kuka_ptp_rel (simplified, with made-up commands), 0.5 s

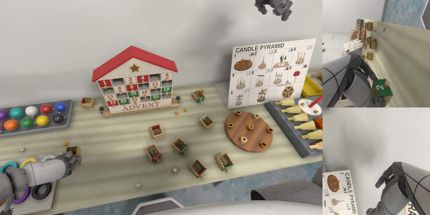R joints 136 91 -127 110 -113 63 -166, 590 -462 440, 16 -68 -71, 95 29 -7, 34, tips 13 16 134, 16 86 135, 7 47 80, -11 43 71. L joints 31 94 -86 128 -92 -12 90, 376 276 91, 69 -4 -72, 6 100 1, 25, tips 14 -21 134, 17 -76 136, 7 -48 68, -11 -47 60. Torso joints 748. Base. Camera 126 -13 658, 59 -11 -80, -18 -98 0

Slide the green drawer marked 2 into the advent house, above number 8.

R: PTP_REL {A1 -0.11, A2 0.07, A3 -0.04, A4 0.15, A5 -0.19, A6 -0.08, A7 0.18}
R: GRIP(34.1)
L: PTP_REL {A1 28.49, A2 -9.63, A3 -25.49, A4 10.96, A5 53.13, A6 -16.60, A7 -42.53}
L: GRIP(10.2)
SET_torso({t1 1.5})
